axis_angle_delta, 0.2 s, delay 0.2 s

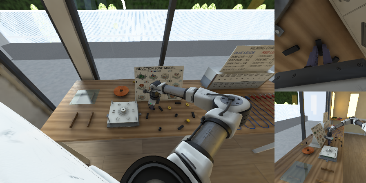R 719 128 18, -1 -1 -100, 100 1 -1, 14. Base. Camera 245 36 629, 66 32 -68, 44 -90 0

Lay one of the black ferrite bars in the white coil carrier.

position: -1.7 1.7 5.6; rotation: 0.02 -0.04 1.00 3.3; gripper: 0.0
